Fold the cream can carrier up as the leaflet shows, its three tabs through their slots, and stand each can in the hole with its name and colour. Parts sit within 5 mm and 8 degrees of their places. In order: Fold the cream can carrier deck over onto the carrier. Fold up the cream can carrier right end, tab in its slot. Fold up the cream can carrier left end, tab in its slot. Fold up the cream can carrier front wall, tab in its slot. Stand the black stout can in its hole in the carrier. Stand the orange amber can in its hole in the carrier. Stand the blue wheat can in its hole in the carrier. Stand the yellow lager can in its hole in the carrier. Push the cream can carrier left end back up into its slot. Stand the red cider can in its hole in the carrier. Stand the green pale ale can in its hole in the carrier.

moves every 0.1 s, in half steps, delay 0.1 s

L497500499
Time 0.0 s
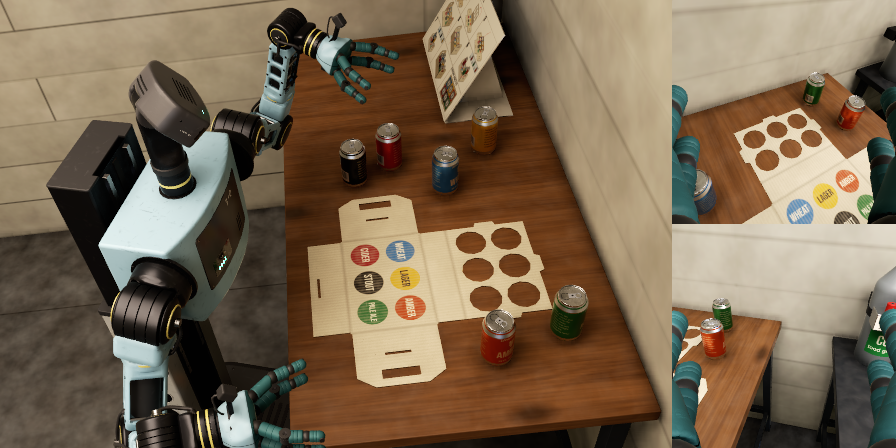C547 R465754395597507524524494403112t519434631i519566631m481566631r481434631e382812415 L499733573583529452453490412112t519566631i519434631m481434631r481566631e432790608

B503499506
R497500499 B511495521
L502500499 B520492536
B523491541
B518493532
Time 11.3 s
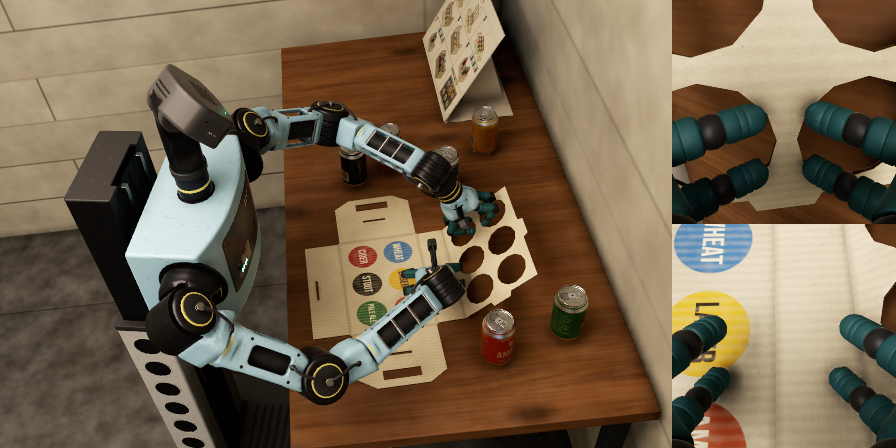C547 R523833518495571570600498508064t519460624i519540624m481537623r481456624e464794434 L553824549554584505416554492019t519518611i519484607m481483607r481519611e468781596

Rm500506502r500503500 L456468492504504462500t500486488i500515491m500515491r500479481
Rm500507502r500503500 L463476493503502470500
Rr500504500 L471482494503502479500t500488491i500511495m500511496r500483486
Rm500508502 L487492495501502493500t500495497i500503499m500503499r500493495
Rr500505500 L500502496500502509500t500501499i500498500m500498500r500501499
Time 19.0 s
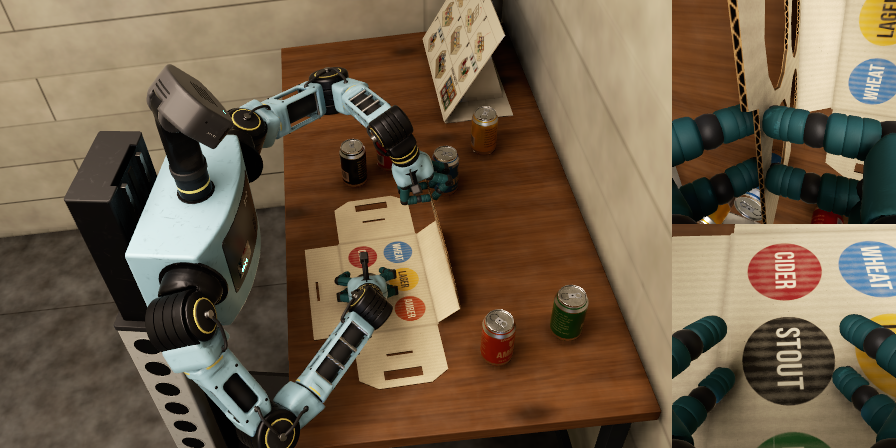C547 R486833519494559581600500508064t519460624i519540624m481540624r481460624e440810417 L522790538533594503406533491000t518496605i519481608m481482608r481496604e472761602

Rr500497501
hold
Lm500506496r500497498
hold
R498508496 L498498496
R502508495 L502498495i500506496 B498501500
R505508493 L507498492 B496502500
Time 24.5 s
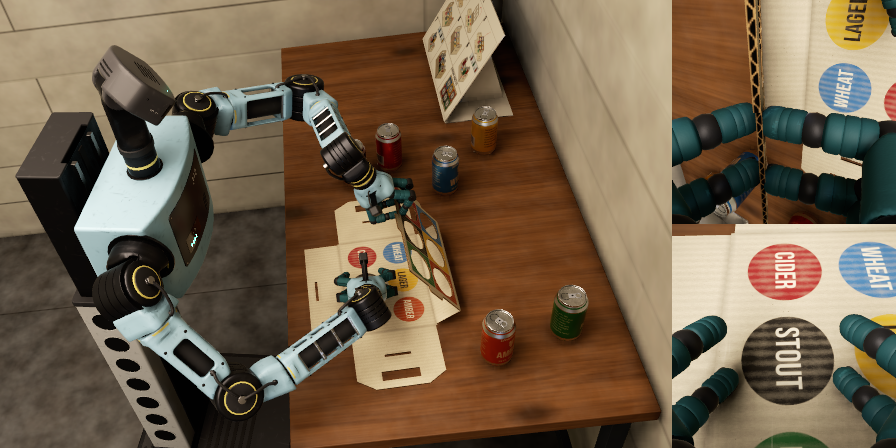C547 R485833518494558581600500508064t519460624i519540624m481540623r481462623e424803433 L505800536549587504413549491000t519496605i519481608m481481608r481495603e456767604

Rr500498502 L445528496501500488500
L449512496501500493500
Rm500507501 L449494496502500495500r500494493
Rr500498501 L447484497t500497497
Rr500498501 L446478495501500497500e506486499
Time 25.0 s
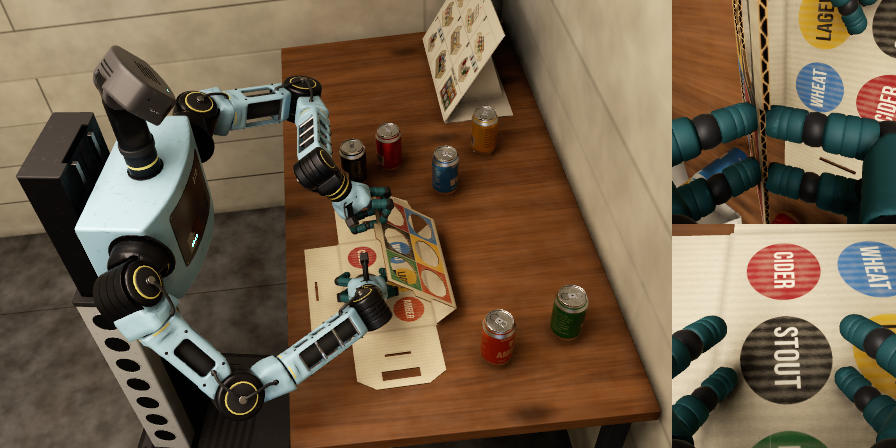C547 R486833518494558581600500508064t519460624i519540624m481541624r481461624e425803433 L493803535556583505418556492000t519496606i519480608m481480608r481496604e453770607

Rr500497501 L449478496501500497500r500493492e510472502
L459484498501500497500t500497496e510468502
L475494499500500496500i500505498m500505498e506476499
R496502493t500512488i500487487m500487488r500512487 L487502500e503486501
R491488478t500514487m500486487 Le501492502
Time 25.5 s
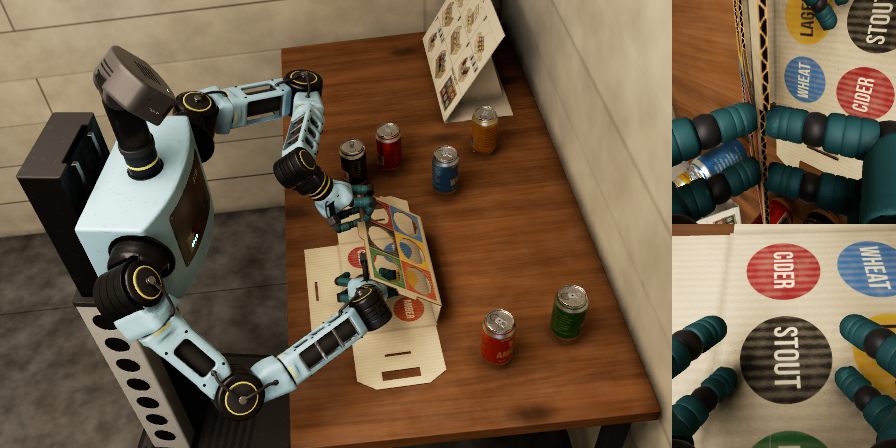C547 R486833518494558581600500508063t519460623i519539624m481541624r481461624e425803433 L487800534558581506419558492000t519496606i519480608m481480609r481496604e455766607

R490476447497506504500t500511488i500489488m500485488r500512488 L496506500502500499500
R492468410495512507500t500508494i500492493m500490493r500508493 L490510498501500497500
R495472376490520512500t500501500i500498499m500497499r500502499 L485516496
R498476350487524515500t500504498i500494497m500494497r500506497 L483520497500502496500e498502501
R504478344485532519500t500502499i500498498m500498498r500502498 L483524497500502496500e500498500
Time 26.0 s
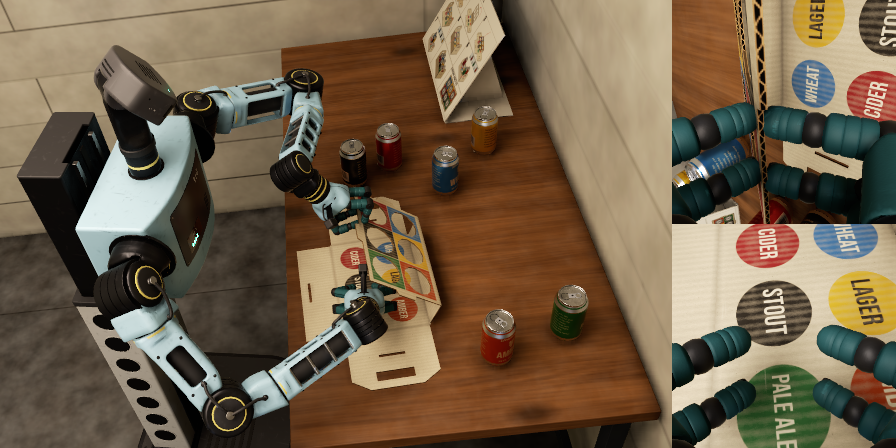C547 R485828501499562578600505498033t519476610i519524610m481525611r481476611e419800420 L485803534560580506420560492000t519496605i519480609m481480608r481496604e455765607

R509476355479540526500i500498499 L483524497502502495500e503496501
R518474382475550530500 L479532499501500493500e504496494
R524472413470556535500 L475546499502500490500e506498490
R528472439468560535500 L470558499502500486500e508502485
R532470456468560535500 L470566499501500484500m500505499e511504481
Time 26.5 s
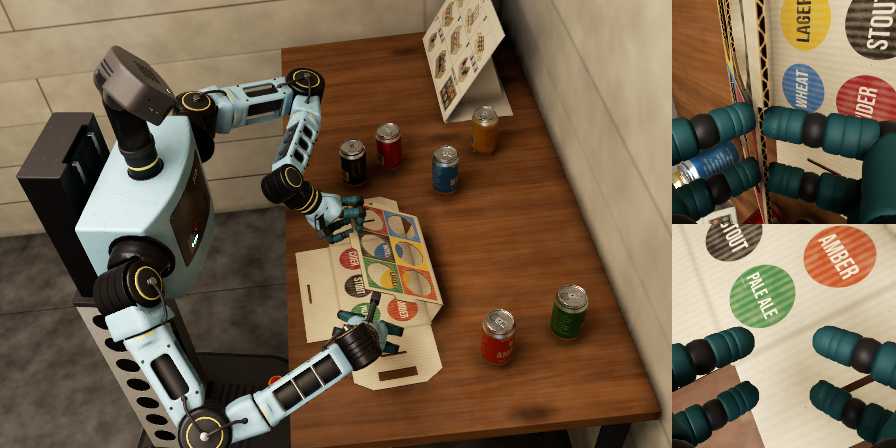C547 R489824478509575566591521464028t519478609i519522609m481523609r481477609e416793409 L481810534565576507425565492001t519496605i519479609m481480608r481496604e456765606

R532470465467560534500 L470568499501502484500r500493491e513506476
R532472469467562534500 L475568499502502486500e515504472
R532472471467562534500 L479564499503502488500m500505499e519500466
R534472470467562534500 L485556501501502488500i500505499e522488463
R534470470467562534500 L488550499500502491500e527474456
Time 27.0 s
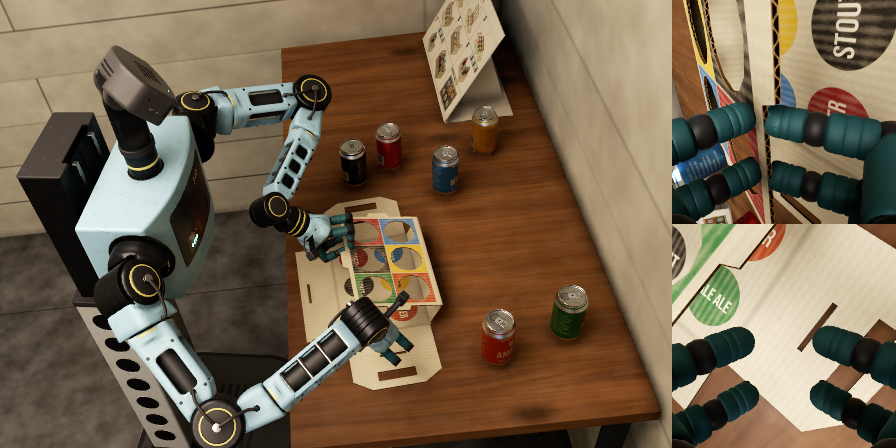C547 R495819471512588545565527429028t519478609i519522609m481523609r481477609e422789410 L477821533573568507432573493003t519497606i519478609m481480608r481497606e458766601

R533470468466562535500 L494544501501500493500e529466450
R532472471467560534500 L496534502502500495500m500504500e525468456
R530474474471556532500 Le516478468
R525478479475548526500e552460533
R518482482479538521500e540460523 Lt500495493m500505499
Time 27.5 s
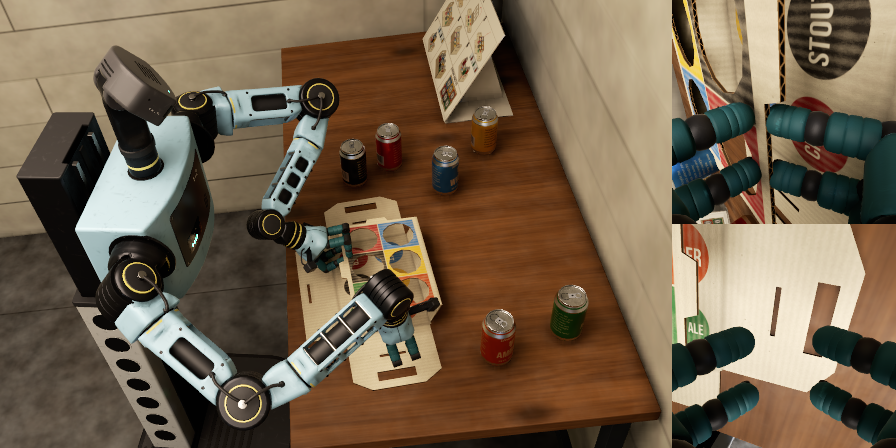C547 R502815465504597522525521405028t519478609i519522609m481523609r481477609e434783416 L477828533577563507437577494004t519498607i519478609m481479608r481498606e463761592

R512486488485526514500
R505492493
hold
hold
hold
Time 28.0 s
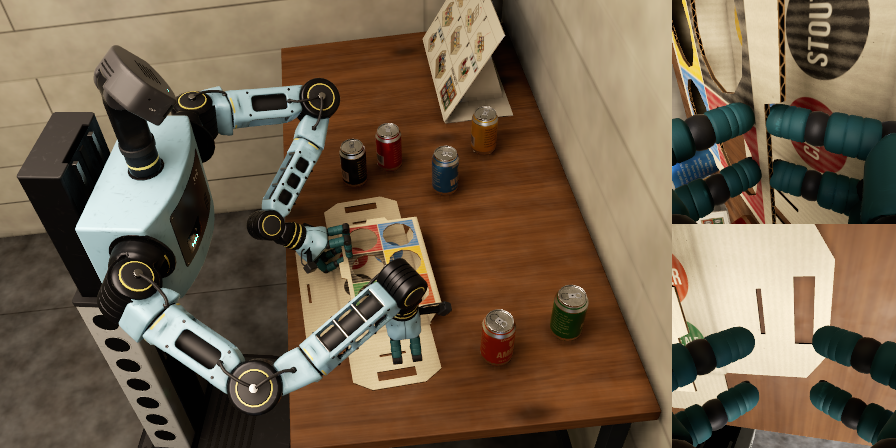C547 R504813463498599514509514401028t519478609i519522609m481523609r481477609e440777419 L477828533577563507437577494004t519498607i519477608m481480608r481498606e464761591

hold
hold
R499500503
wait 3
R496524495497498499500
R491550486492498497500
R486586476486496498500
R483606470481496498500
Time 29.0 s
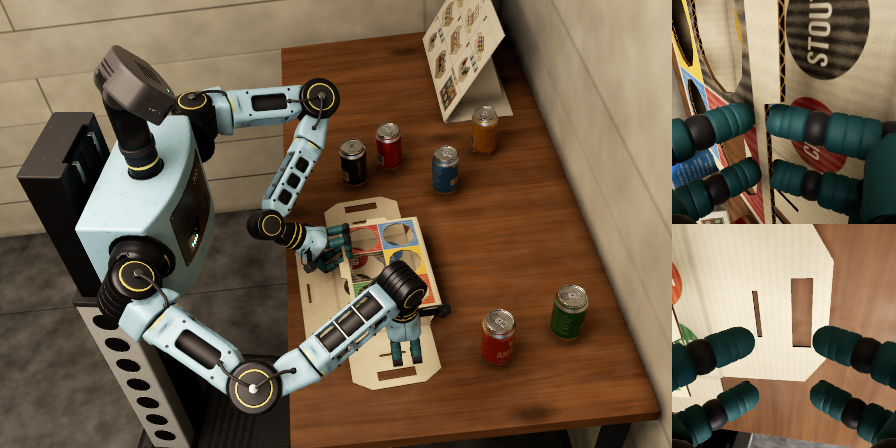C547 R504816462499599512510512401028t519478609i519522609m481523609r481477609e439778419 L477828533577563507437577494004t519498607i519477608m481480608r481498606e464761591

R483608470481496498500
R483596475483496497500
R489572481
R490554489
R495538494
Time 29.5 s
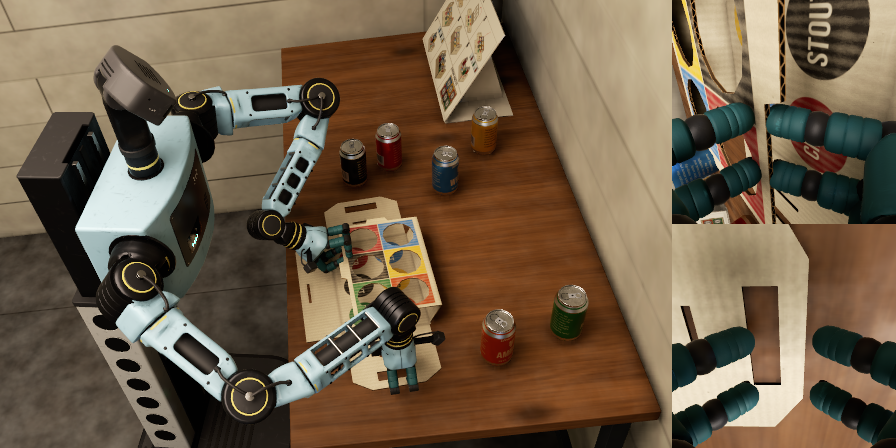C547 R501835456500600501512501401028t519478609i519522609m481523609r481477609e435783418 L477828533577563507437577494004t519498607i519477608m481480608r481498606e464760591

R496532497t500505500i500495500m500495500r500505500
R497522499
Rt500505500i500495499
R498506501t500505500i500495500m500495500r500505500
Rt500505500i500495500m500495500r500505500
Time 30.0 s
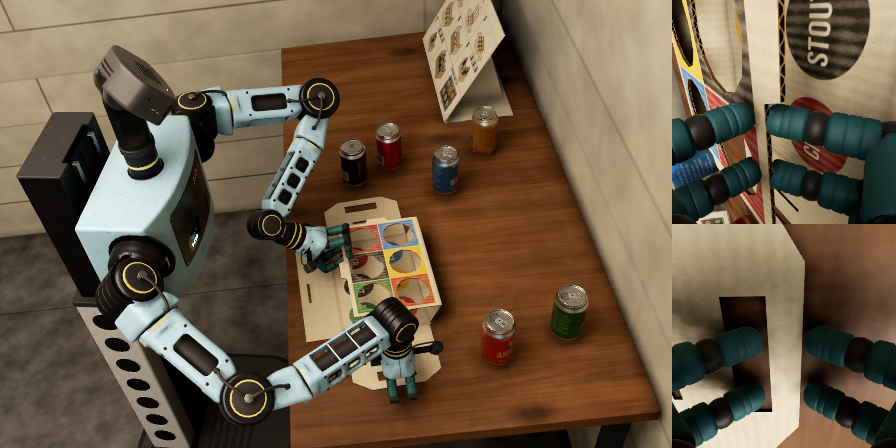C547 R501841456500600500513500401019t519482609i519518609m481519609r481481609e434785418 L477828533577563507437577494004t519498607i519477608m481479608r481498606e464760591

Rt500504501
Rt500504501i500496501m500496501r500504501
Rt500500501i500501501m500496501r500504501
Rm500501501r500504501
Rt500501500i500499500m500499500r500500499
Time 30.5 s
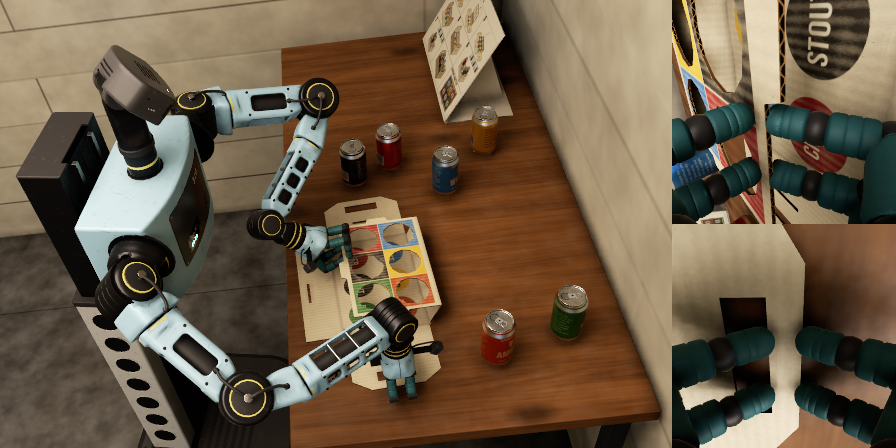C547 R501841456500600500513500401010t519488609i519514609m481513609r481488609e434785418 L477828533577563507437577494004t519498607i519477608m481479608r481498606e464760591

Rt500503498i500495497m500496497r500503497
Rr500503498
Ri500496498m500496498
Rr500503499
Ri500496498m500496498
R501504502t500503499i500495498m500495498r500504498
R515504504
R531504505t500504498i500494497m500494497r500505497
R547504506
R554504507498500501500t500505497i500493496m500493496r500506496
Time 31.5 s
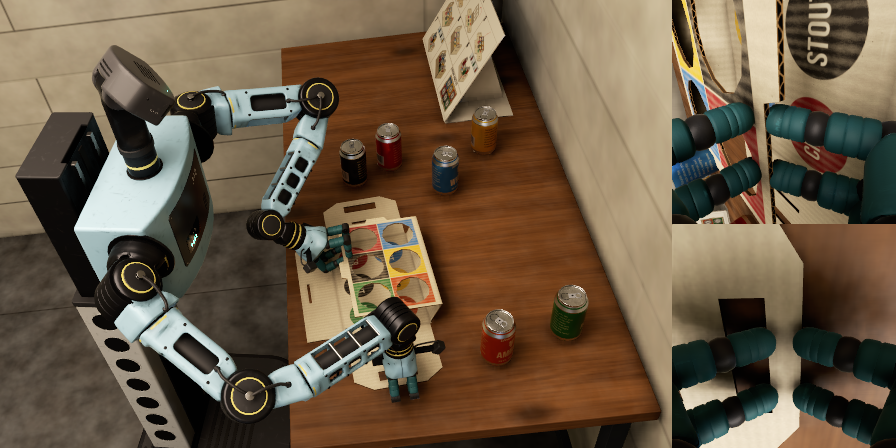C547 R502841456500600501513500401008t519488608i519512608m481513608r481489608e435784419 L476828533577563507437577494004t519498607i519477609m481480608r481498606e464760591

R556502506
R553502503t500507496i500493495m500491494r500508495
R538500501 Li500509497
R519500497 Li500511495
R495502494t500509495i500492494m500489492r500509493
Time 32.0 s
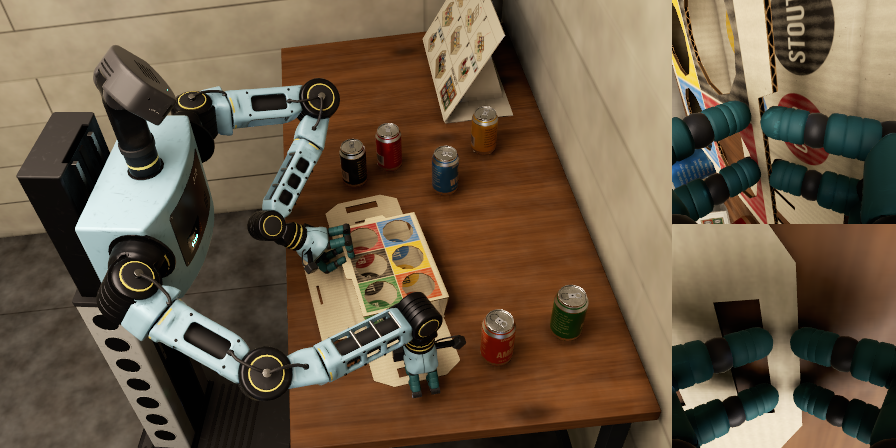C547 R512841458500600500515500401008t519487608i519511608m481513608r481489608e442781428 L477828533577563508437577494005t519496604i519475611m481479609r481498607e464761591

R476502492e481516480 Lt500499500i500512495r500491487
R462504490i500491493m500488491r500510492
R457504490 Li500511495m500507498
R467504492t500510494i500489492m500487491r500512491 Lt500499501
hold
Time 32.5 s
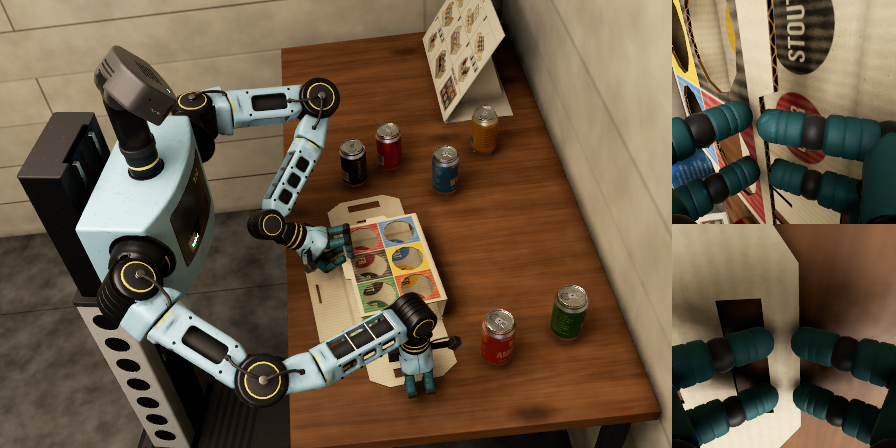C547 R509841457500600500514500401008t519488608i519511608m481513608r481489608e439783424 L477828533577564507437577494003t519495602i519476610m481478609r481498607e464760591

Rt500510493i500488490m500486489r500513490
hold
Ri500487490r500514489
Rt500511492i500486489m500485488r500514488 Lt500500502
Li500508497m500506498r500493491
Ri500485488m500484487r500515487 L502498499500494500500t500500501i500503499m500502499r500497497
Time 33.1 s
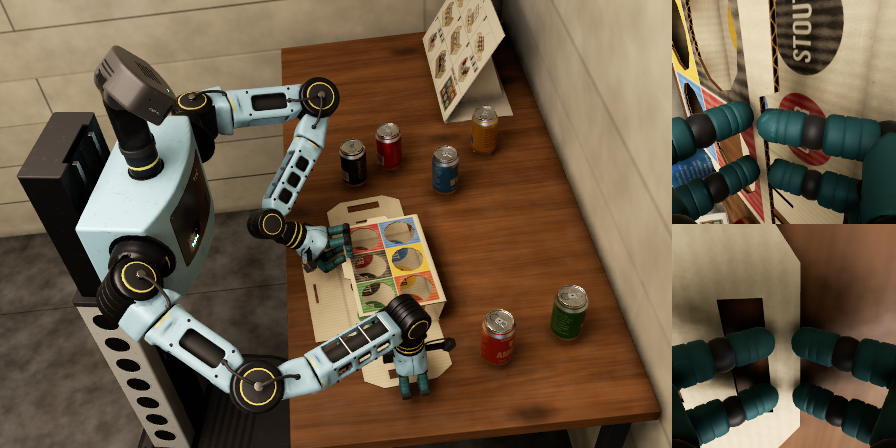C547 R507841457500600500514500401008t519488608i519512608m481513608r481489608e438784423 L477828533577564507436577494002t519495602i519477610m481478610r481498607e464760592

L504496498502490499500t500501500i500499500m500499500r500501500e507494483
Rt500512491i500484487m500483486r500516486 L506492499502488499500t500503500i500497501m500497500r500503500
Ri500484486m500483485 L508492498501488497500t500505500i500495501m500496500r500505499e509486473
Rt500513490m500482484r500517485 Lt500517503i500493503m500494502r500518500
Ri500483485r500517484 L504496498t500517505i500494503r500516501
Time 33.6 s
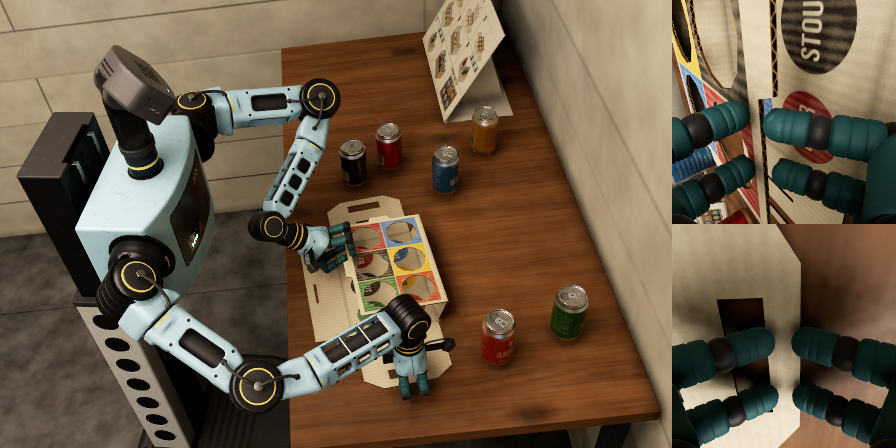C547 R507841457500600500514500401008t519488608i519512608m481513608r481489608e438784423 L478827533577563511438578491009t519499603i519474611m481474610r481502607e464760589

L505498497500498496500t500514505i500496503m500496502
L511498495503498492500t500507503i500497502m500497502r500505501e507492479
L516500492503498488500i500498501e510488466
L518500491504500485500t500502501i500501499e511486463
L517500489502500486500e508488463
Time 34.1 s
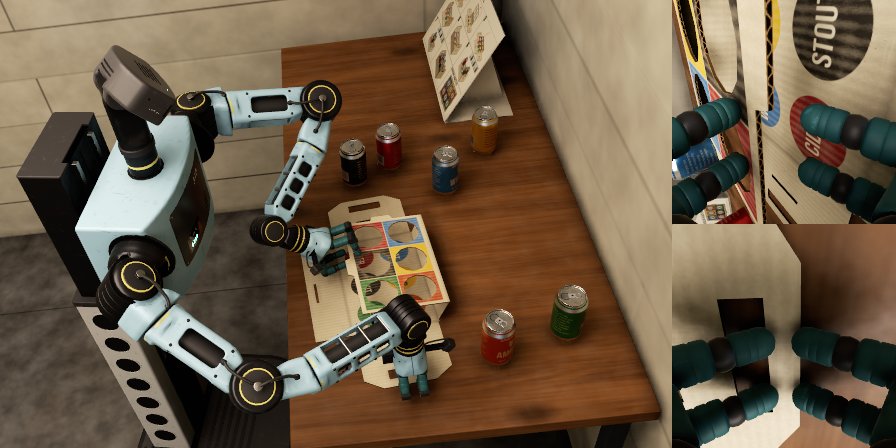C547 R507841456500600500513500401008t519488608i519512608m481513608r481489608e438784423 L480827533579559513441581490030t519516608i519470614m481471613r481516609e466758585

L515500490502500486500t500496501i500501500r500495501e507490465
L510500493m500500499r500495500e505490469
L507502496t500495500m500501500r500495500e505486478
Lt500495500r500495500
Lt500495500r500495500
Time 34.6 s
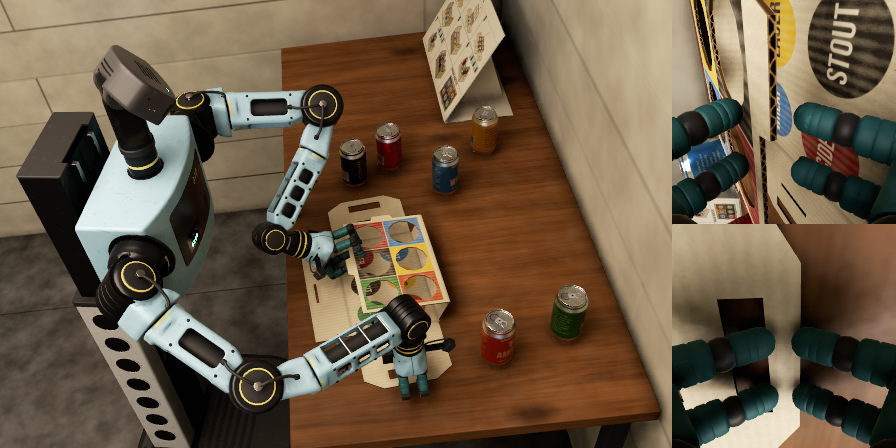C547 R507841456500600500513500401008t519488608i519512608m481513608r481489608e438784423 L482827531584553514448585491025t519512609i519471614m481471613r481512609e467756579

Lt500495500r500495500
Lt500495500r500495500
Lt500499499i500503499m500503499r500498499
Lt500498497i500511496m500510496r500495495
Lt500495493i500518491m500518491r500490490
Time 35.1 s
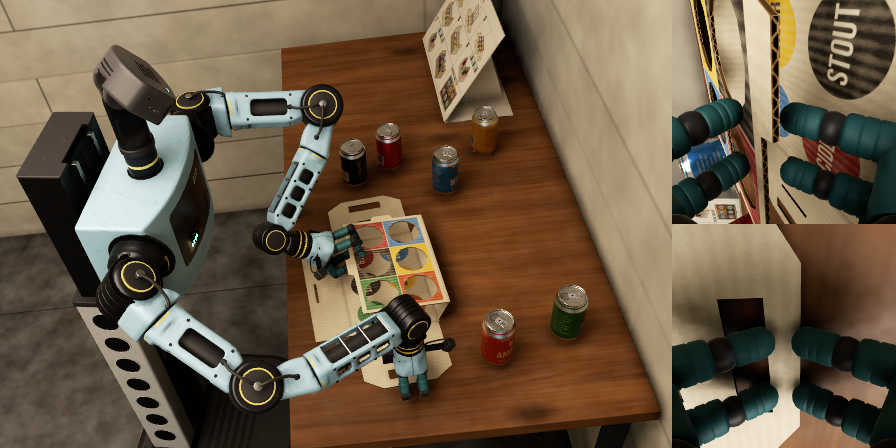C547 R507841456500600500513500401008t519488608i519512608m481513608r481489608e438784423 L483827531584553514448585491018t519506609i519472613m481472613r481506609e467755578

Lt500493493i500520489m500520489r500488488
Li500514492m500514492r500492492
Lt500491497i500512489m500511490r500487492
Li500512490m500510491
hold
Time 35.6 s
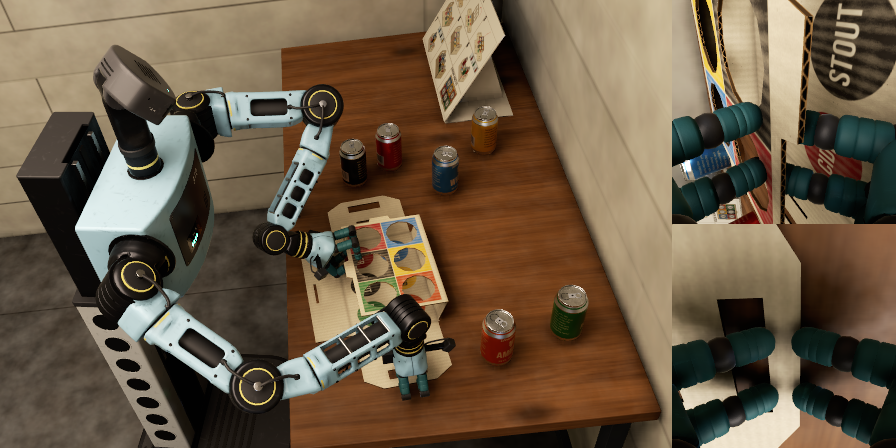C547 R507841456500600500514500401008t519488608i519512608m481513608r481489608e438784423 L483827531584553514448585491003t519500604i519481609m481483608r481500604e467755578

Lm500512491
R498504501 Li500514489
R510504502
R522504505
R534504506
R539504508500502500500
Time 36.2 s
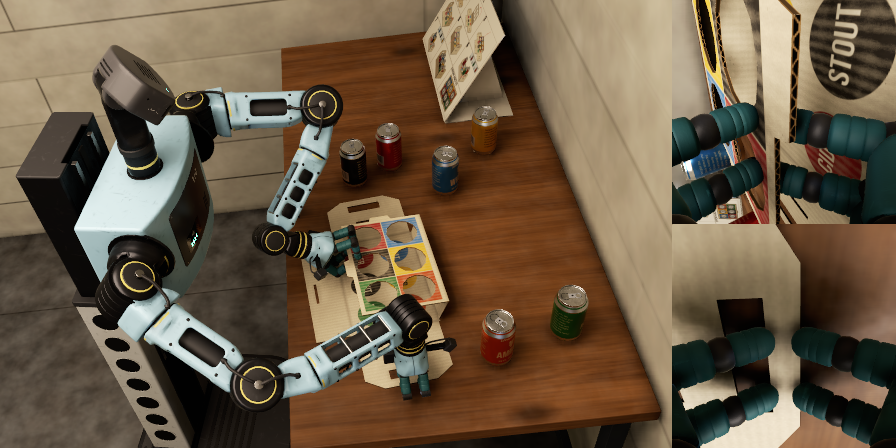C547 R508841457500600500514500401008t519488608i519512608m481513608r481489608e439783424 L483827531584552514448585491002t519498605i519480608m481481608r481498605e467755578

R541504507
R543504506
R542504504m500481483 Lt500495495i500514491r500489490
R539502503
R530504501
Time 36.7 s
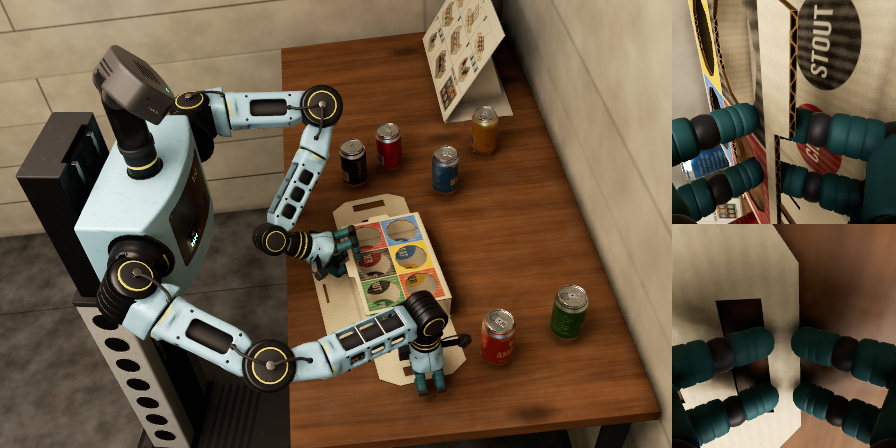C547 R515841458500600500516500401008t519488608i519511608m481513608r481489608e444780432 L483827531584552514448585491002t519498606i519480608m481481608r481498605e467755578

hold
Lt500494494i500513492m500512492r500489489
hold
hold
Lr500489488
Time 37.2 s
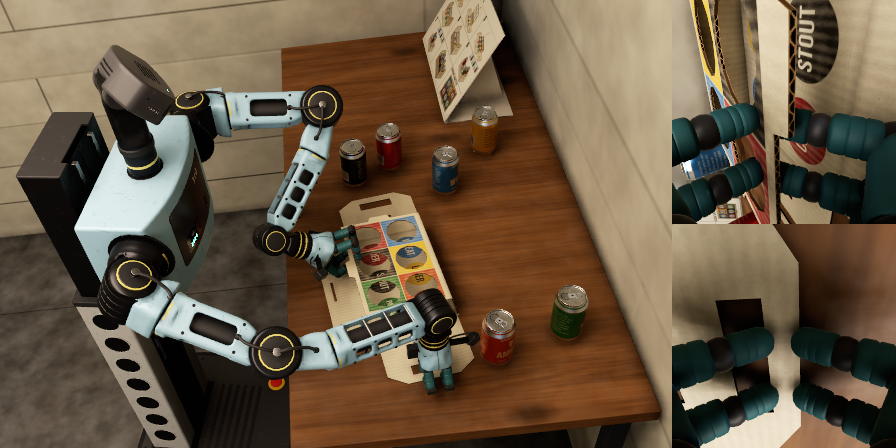C547 R519841459500600500516500401008t519488608i519511608m481513608r481489608e446778436 L483827531584552514448585491002t519498606i519480608m481481608r481498605e467755578

R503504496
R511504499 Li500513493
R518504500
hold
hold
R491504495
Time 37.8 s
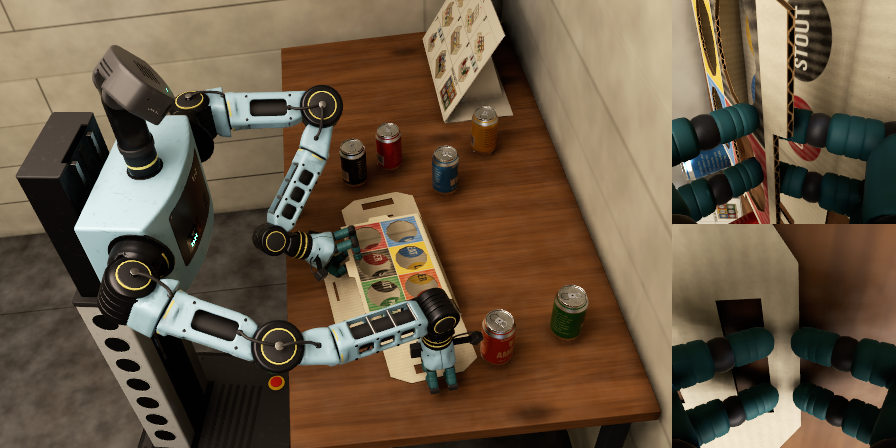C547 R521841459500600500516500401008t519488608i519511608m481513608r481489608e448776438 L483827531584552514448585491002t519498605i519480608m481481608r481498605e467755578

R476504492
R463504489
R459504489 Lt500494493i500512494m500512493r500489487
R467504492
hold
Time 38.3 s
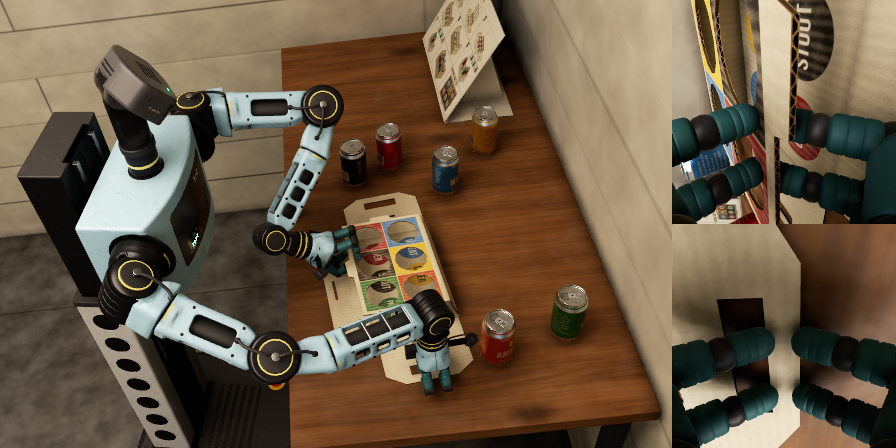C547 R517841458501600500514500401008t519488608i519512608m481512608r481489608e444780431 L483827531584552514448585491002t519498605i519480607m481481608r481498605e467755578

hold
hold
hold
hold
L503502501t500494493i500511496r500488486
R496502500 L508504503
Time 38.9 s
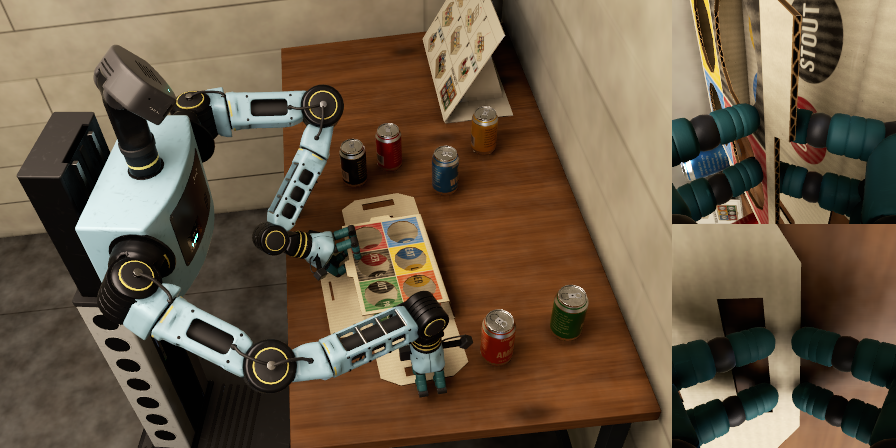C547 R515841458500600500513500401008t519488608i519512608m481512608r481489608e444780430 L483827531584552514449585491002t519498605i519480607m481481608r481498605e467755578

R496492502493500499500 L512506503
R497478504484498499500 L515506504
R497456508471496496500 L512506503
R496438515460496495500e519480524 Lt500493492r500488485
R496424524453496494500
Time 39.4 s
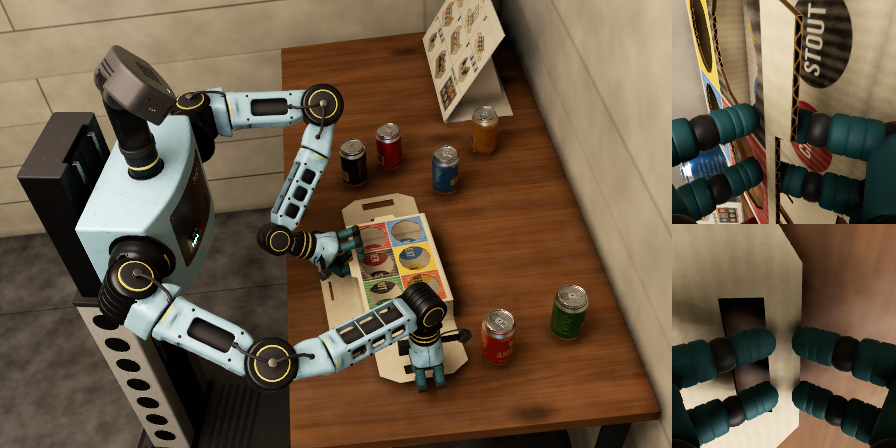C547 R515837458502599490515490402007t519488608i519512608m481512608r481489608e444779431 L485828532584552514449585491002t519498605i519480607m481481608r481498605e467755579

R494416534450498493500
R492414544447500492500r500518482e537446553
R490416552447500492500e540434563 Lt500493491i500511497r500488484
R491426558447500492500e535432576
R489436559449502491500i500484487m500483484r500519481e530438588
